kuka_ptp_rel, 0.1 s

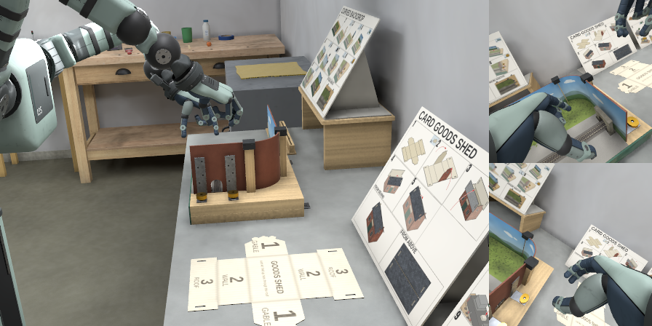R joints 157 3 4 113 -6 -5 15, 543 -140 260, 3 31 -95, 100 -9 0, 34, tips 12 16 104, 20 62 105, 5 63 105, -9 34 56. L joints 108 40 76 123 53 25 -2, 489 49 179, 1 -45 -89, -100 -2 0, 47, tips 13 1 105, 12 -80 106, 5 -36 63, -8 -34 56. Torso joints 782. Base. Camera 547 -1292 590, 3 94 -35, 100 -6 -5

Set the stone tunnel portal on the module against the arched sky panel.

R: PTP_REL {A1 0.05, A2 0.00, A3 0.01, A4 -0.04, A5 0.01, A6 -0.09, A7 0.02}
R: GRIP(33.6)
L: PTP_REL {A1 1.79, A2 1.10, A3 0.52, A4 1.20, A5 2.17, A6 -1.73, A7 0.67}
L: GRIP(47.6)
